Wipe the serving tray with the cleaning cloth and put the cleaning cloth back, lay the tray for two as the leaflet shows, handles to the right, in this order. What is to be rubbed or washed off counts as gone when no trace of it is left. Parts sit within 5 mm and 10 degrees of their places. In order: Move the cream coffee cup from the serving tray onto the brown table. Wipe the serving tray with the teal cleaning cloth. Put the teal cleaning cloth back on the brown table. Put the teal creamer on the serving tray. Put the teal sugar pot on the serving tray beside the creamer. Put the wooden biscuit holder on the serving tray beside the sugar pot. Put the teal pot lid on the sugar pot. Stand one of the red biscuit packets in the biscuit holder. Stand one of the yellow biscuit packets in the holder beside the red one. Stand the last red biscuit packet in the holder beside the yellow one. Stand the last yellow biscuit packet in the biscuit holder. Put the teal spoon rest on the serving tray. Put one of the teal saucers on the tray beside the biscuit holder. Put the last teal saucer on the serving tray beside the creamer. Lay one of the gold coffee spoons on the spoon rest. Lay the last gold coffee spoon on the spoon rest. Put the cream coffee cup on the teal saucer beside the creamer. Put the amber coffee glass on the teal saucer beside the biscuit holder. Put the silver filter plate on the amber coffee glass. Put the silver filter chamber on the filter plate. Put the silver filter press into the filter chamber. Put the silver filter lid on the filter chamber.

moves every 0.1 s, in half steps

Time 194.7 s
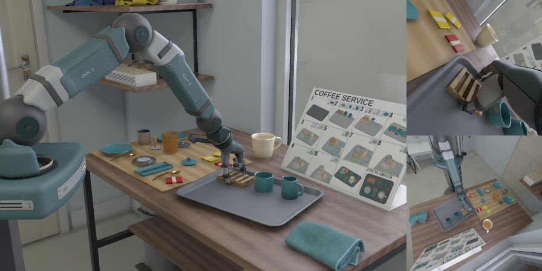C517 R522644598510599490564501576046t515506625i515589626m507545563e455525541

Ri500502500
R500494500i500501500m500499505
R500484500t500499500m500498507
R494474503t500499500m500498508
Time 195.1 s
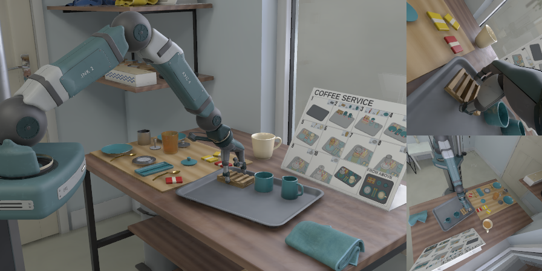C517 R522642598510599490564501576048t515504625i515590626m507543567e455525540

R486466512501498501500m500500506
R470464529501496501500t500510500i500489500m500501505
R451468550503494503500
R436478566504492504500t500510500i500489500
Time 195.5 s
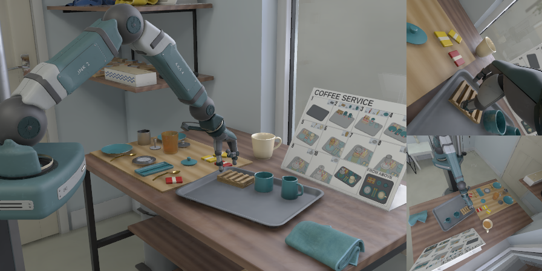C517 R514635605509599492562500579035t515512625i515581626m507544574e450520541

R427488572506492505500t500509500i500489500
R425496575504492507500t500509500i500488500
R425498575504492507500t500509500i500488500
R426500576506494505500t500510500i500494500
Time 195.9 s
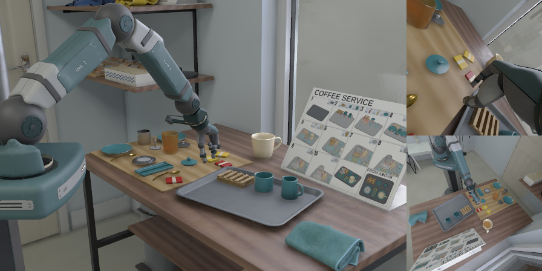C517 R501634619505600496558501582021t515521625i515569626m507544574e444520547

R425500578506494505500t501502499i501495499
R427500572504494507500t501506498i501492498m500500498
R434500565503494506500t500501499i500498499m499500500
R452498548503496503500t500505499i500496499m500500499
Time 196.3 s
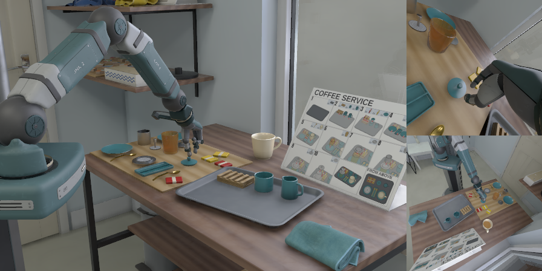C517 R486634635501600499553500585011t515527624i516562624m506544573e438522554

R470500529503496503500t500508499i500495499m500500497
R485500513t501509498i501493498
R493500504m500500497
R496500502t499495502i499508502m500500502
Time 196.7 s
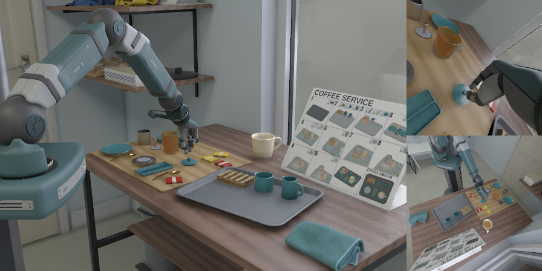C517 R483634638500600500553500585000t516535622i517556623m506544570e436523555

Rm500499503
R499500501t499494502
Rm500500502
hold
hold
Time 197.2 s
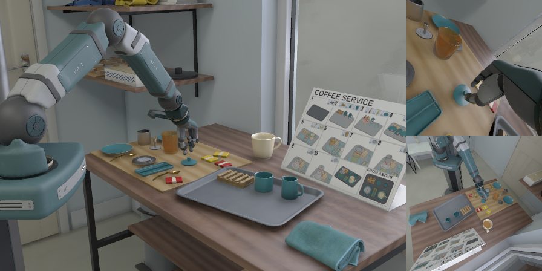C517 R483634638500600500553500585011t515529624i515565625m507543574e436523555

hold
R501516499
R503532497
R501534499
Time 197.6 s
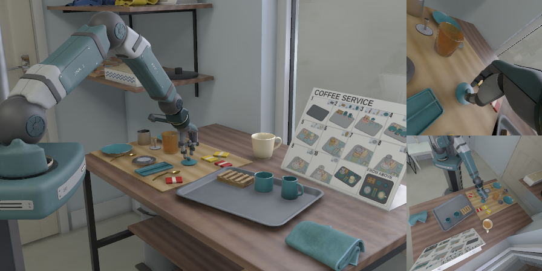C517 R483638638500600500553500585011t515529624i515566625m507543574e437525556

R500526500
R499514499
hold
hold
Rt500505500i500495500
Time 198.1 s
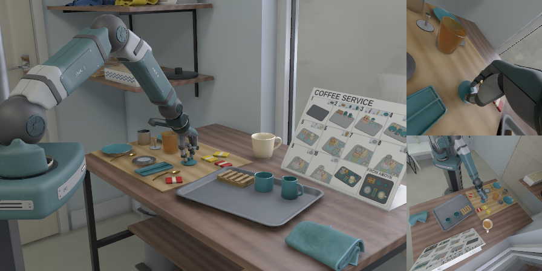C517 R483641638500600500553500585011t515529624i515566625m507543574e438527557

hold
Rt500505500i500495500
Rt500504500i501494500
Rt500504500i501494500
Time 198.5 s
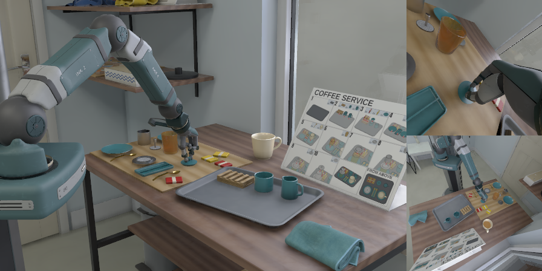C517 R483641638500600500553500585004t515533624i515561626m507543574e438527557

Rt500500499i500498500
Rt501505498i501495498m500500499
Rt501509497i502491496m500500497
Rt501512496i502489495
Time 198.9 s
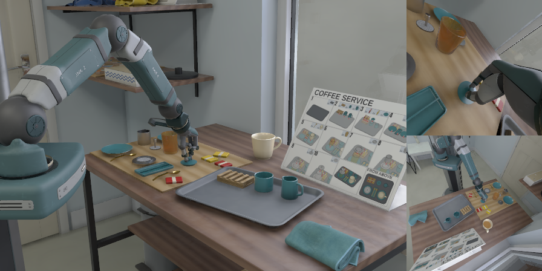C517 R483641638500600500553500585002t515534624i516558625m507544572e438527557

Rm500500497
Ri501490497m500500497
Rt501511497m500500497
Rm500500497
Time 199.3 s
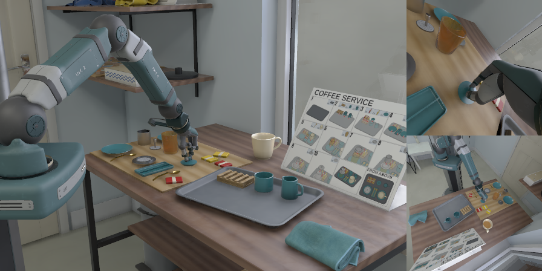C517 R483641638500600500553500585001t515535624i516558625m507544569e438527557

R501496499
R507470496500502500500i502489496m500500497
R515442487500504500500
R536430465500508500500
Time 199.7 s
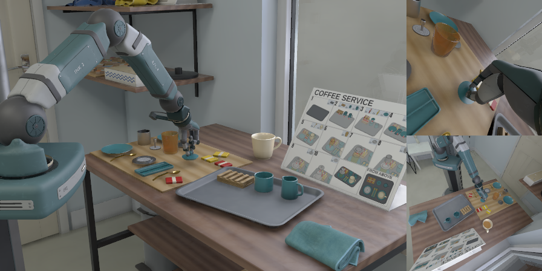C517 R485633636500600500554500584001t515535624i516558625m507544566e437523555

R558438444500514500500m500500497
R573458431500518500500
R579478424499518501500
R584492419499520501500t502511497m500501499
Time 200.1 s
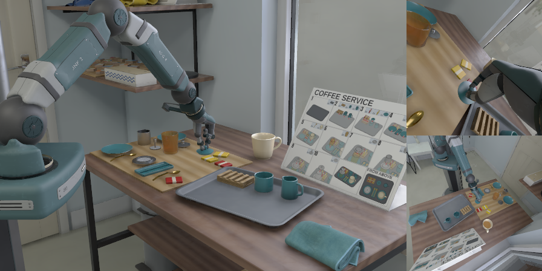C517 R499626621500600500564500577001t515535624i516558625m507544563e440516546

R586496419500520500500
R586498416500520500500
R585500418500520500500
R586500416500520500500
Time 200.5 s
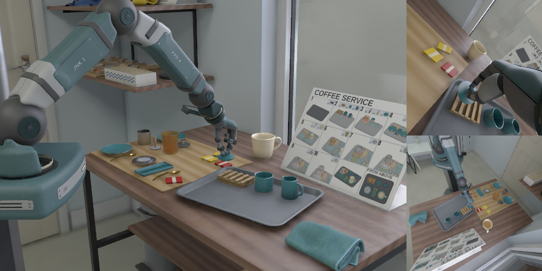C517 R517626605500600500575500566002t515535624i516558625m507545563e447515539

R585500418499520499500
R586500416499520499500
R585500418500518500500
R578500425500518500500
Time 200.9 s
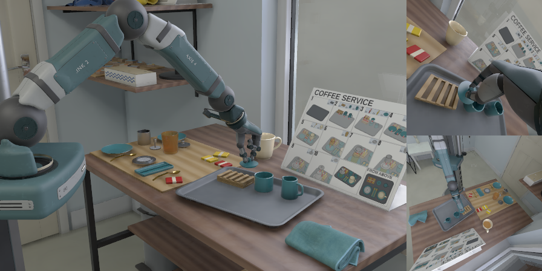C517 R534626588500600500584500555002t515535624i516558625m507545563e454517532

R566498435500514500500
R544498456499510499500
R522500477
R508500488
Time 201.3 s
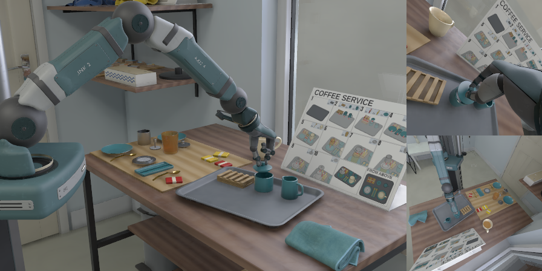C517 R541626581500600500587500550002t515535624i516558625m507545563e458518529

R505500494
hold
R501500499
hold
hold
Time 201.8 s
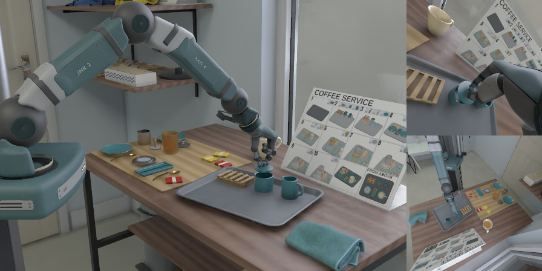C517 R542626580500600500587500550002t515535624i516558625m507545563e459519528

R501514499501502501500
R503528500501504501500
R503530500
R500524500
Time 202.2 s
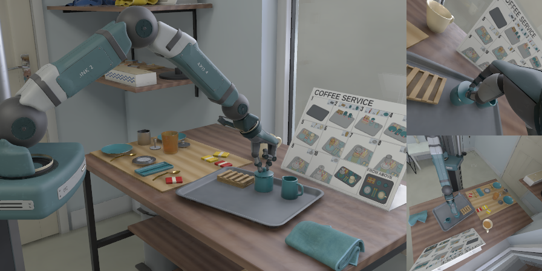C517 R542631580499600500587501549002t515535624i516558625m507545563e460521529

R499512499500500500500
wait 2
R500502500t501506498i501495498
Rt500499500i500499500
Rt500498500i500502500
Rt500496500i499504500
Rt500493500i499508500m500500502
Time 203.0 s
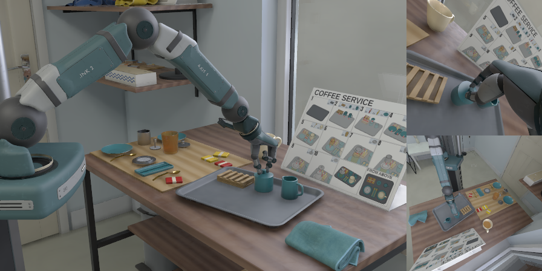C517 R542632580499600500587501549005t515532624i516560625m507545563e461522529

Ri499508500m500500504
Rt500496500i499508500m500499504
Rt500499500i500503500m499499507
R500492500i500499500m499500504
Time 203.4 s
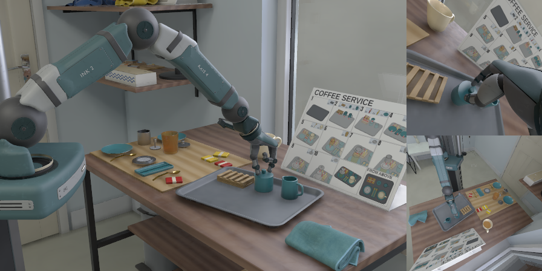C517 R542632580499600500587501549015t515527624i515569625m507544568e461522529

R500482500i500498500m500501504
R489478500503502500500t500487500i500511500m500500502
R469480504508508500500t500482500i500518500m500500502
R442490509516512501500i500516500m500500502
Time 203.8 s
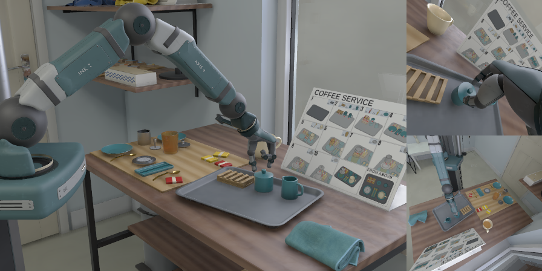C517 R539628581499600503588499547028t515517625i515577626m506544572e458519529

R418504514523518502500t500491500m500500502
R401514515527520503500
R394518516531520505500
R393520518531518505500
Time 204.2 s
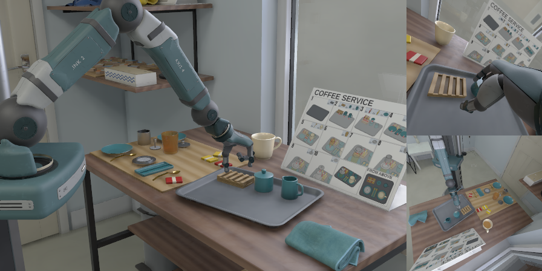C517 R521630584499598522594493534041t515508624i515585625m506544574e451511530

R393522518531516507500
R393520518533516509500
R393520518533514509500
R392522519533512512500
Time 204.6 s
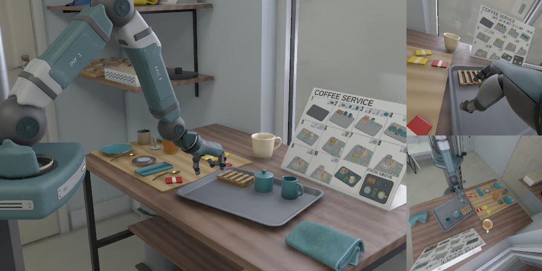C517 R499634588498590544597491521041t515508625i515585625m506544574e446510534

R393524521533510512500
R397522519532508513500
R407518517529504513500
R430514514522502509500
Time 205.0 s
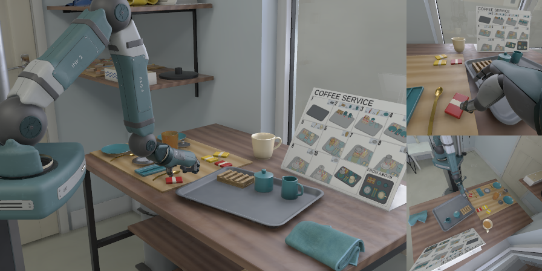C517 R478638593494577563599496514041t515508625i515585625m506544574e443513542

R459508508513502507500
R480504506
R490502505503500503500
hold
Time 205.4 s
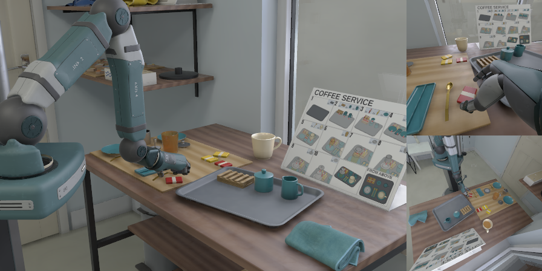C517 R473639594492573568599498513041t515508625i515585625m506544574e442515545

hold
hold
hold
R499514499
R500526500
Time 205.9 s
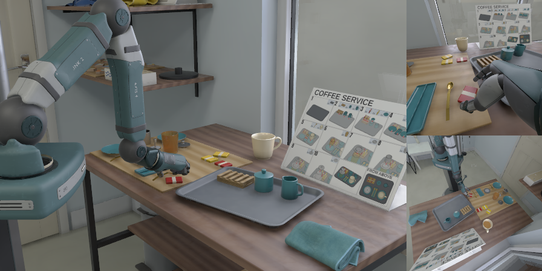C517 R472639594492573568599499513041t515508625i515585625m506544574e443516545

R500530500
R500524500
R500514500
hold
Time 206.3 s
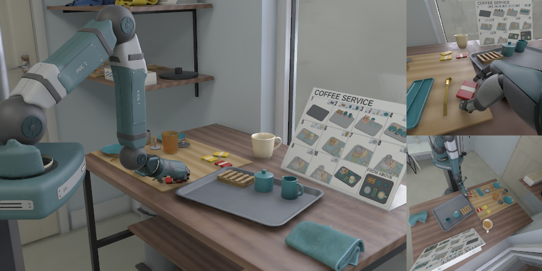C517 R472644594492573568599499513041t517509625i515585625m506544574e444521548

hold
Rt498505500i500495500
hold
Ri500495500
Rt498504500i500495500
Ri500495500
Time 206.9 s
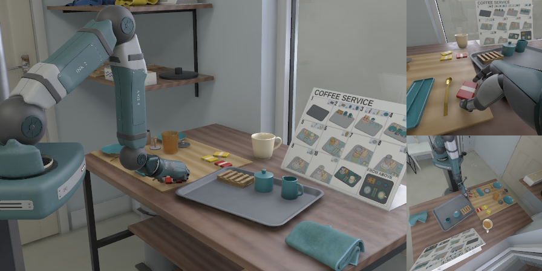C517 R472644594492573568599499513037t518511625i516582625m506544574e444521548

hold
Rt497499500i499495500
hold
Ri499495500
Ri500495500
Ri500494500
Rt498503500i500497500
Rt498508499i500494499m500500498
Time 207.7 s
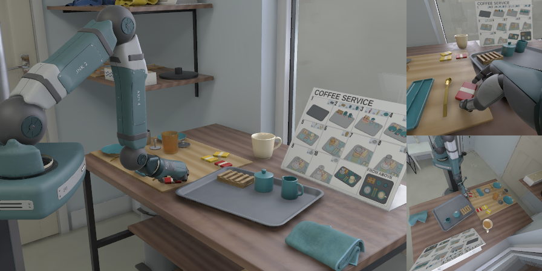C517 R473644594492572569599498513036t517510625i515577626m506544574e445521548

Rt499512499i501490498m500500497
Rm500500497
Rt498512499i500488498m500500497
Rm500500497
Rm500500497
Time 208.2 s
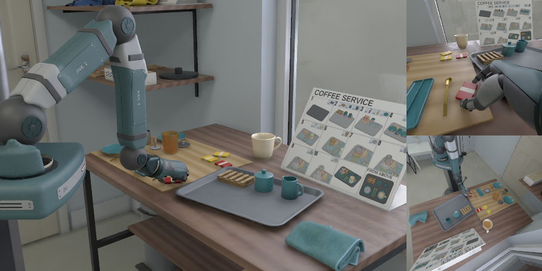C517 R472644594492572568599498513033t517512624i515576625m506544569e445521548

hold
R500498497m500500497
R500470497
R500438500
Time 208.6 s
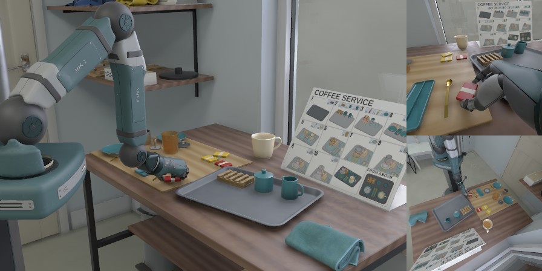C517 R472640594492573568599499513033t515512624i514576625m506544566e444519547

R500426500t501512499m500500497
R499436499
R500464500
R500486500
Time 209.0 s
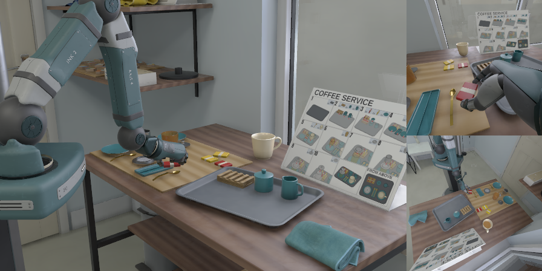C517 R472630594492573568599499513033t516512624i514576625m506544563e438508540

hold
hold
hold
B499500495
B498500487
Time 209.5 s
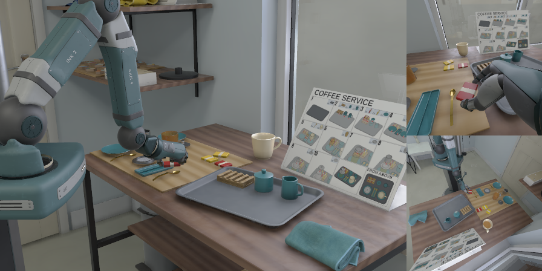C517 R473630594492573568599499512033t516512624i514576625m506544563e437507539

R500500500 B497500477
B497500468
R501500499 B496500459
B495500450
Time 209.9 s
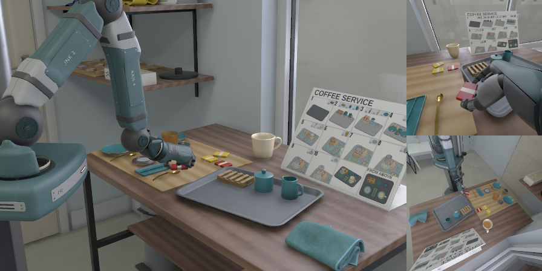C517 R480630585499573569600499503033t516512624i514576625m506544563e440507534

B495500442
B494500436
R501500499 B494500430
B493501425
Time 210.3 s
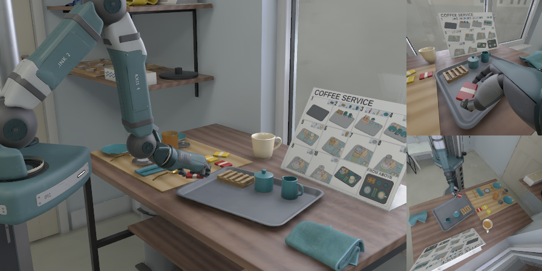C517 R492630566511573568599499485033t516512624i514576625m506544563e444507523

B493501421
R501500499 B493501418
B494501418
B493501415
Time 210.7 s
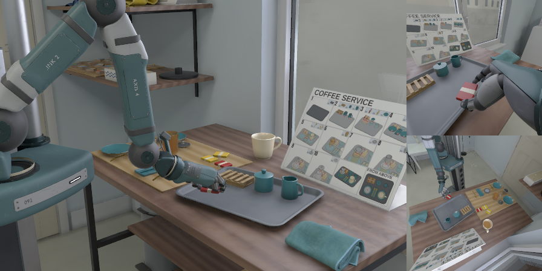C517 R503630539527573563592499462033t516512624i514576625m506544563e446507509

B493501416
B493501418
B494501423
B494501426
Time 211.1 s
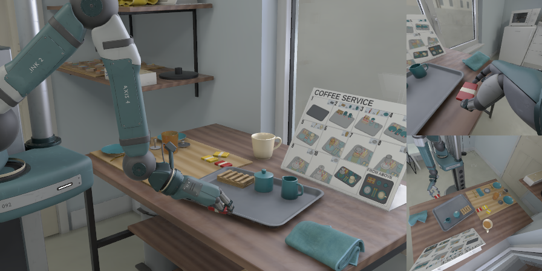C517 R507630510541573555581499441033t516512624i514576625m506544563e444507494

B495501431
B495501438
R500500500 B496501445
B496501453
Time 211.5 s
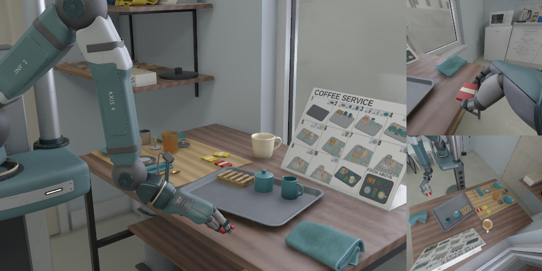C517 R505630487550573546569499427033t516512624i514576625m506544563e440508483

B497501462
R500500500 B498501470
Rt502512499m500501499 B499501481
R500500500 B500501490
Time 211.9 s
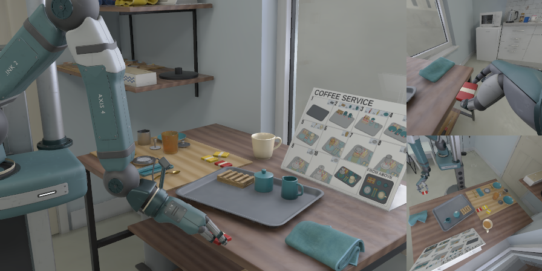C517 R503630477554573542562499422033t516512625i514576625m506544563e438508478

R500500503 B497501497
B490501500
B481501503
B471501510
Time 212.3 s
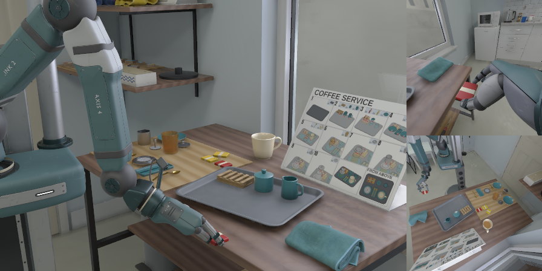C517 R501630478555573541561499421034t517512625i514576625m506545562e436508481

B462500514
B454500517
B447499517
B441499518
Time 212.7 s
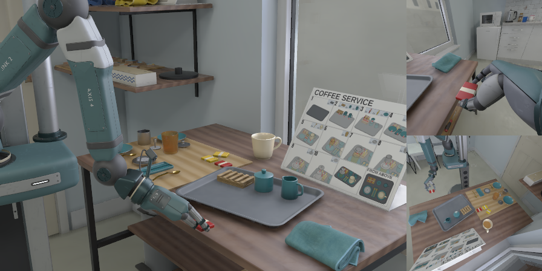C517 R494630493555573542562499421034t517512625i514576625m506545562e427508498

B436498518
B432498517
B429497516
B427497514
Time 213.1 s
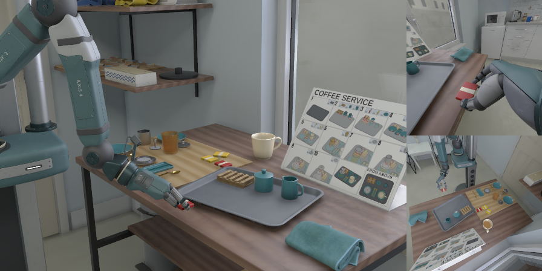C517 R481630521553573543564499423034t517512625i514576625m506545562e414508524

B426497512
B427497510
Rt499512499 B429497509
B433498507
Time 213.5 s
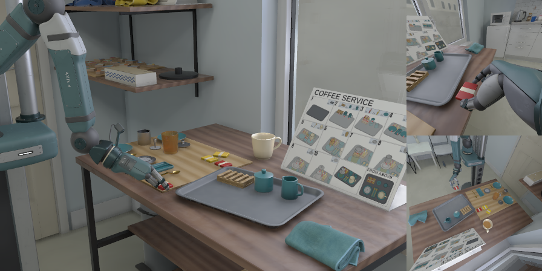C517 R464630555551573546568499426034t517512625i514576625m506545562e399508552

B437498505
B442498505
B448498504
B456499502
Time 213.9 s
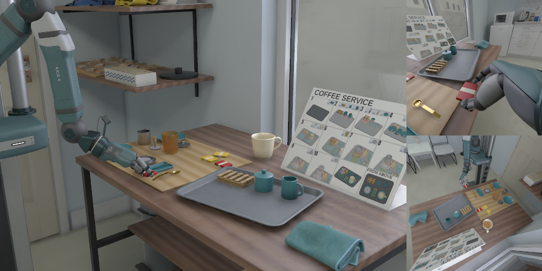C517 R451630579550573547569499428034t516512624i514576625m506545562e386508574

B464499501
B472499501
B481499500
B491499499
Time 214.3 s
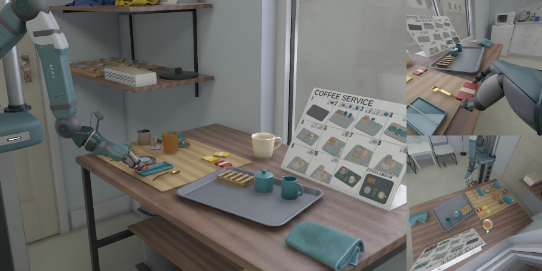C517 R444629590550573547570498428034t516512625i514576625m506545562e379508585

hold
hold
hold
hold
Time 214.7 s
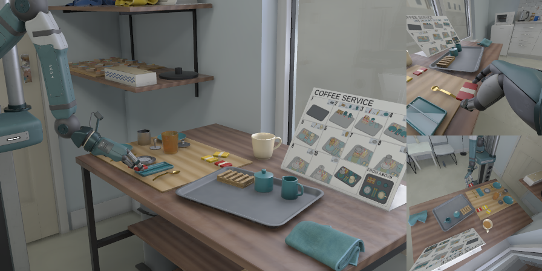C517 R443630590550573547569499428034t516512625i514576625m506545562e379508585

hold
hold
hold
R511498502492494500500 B500500500
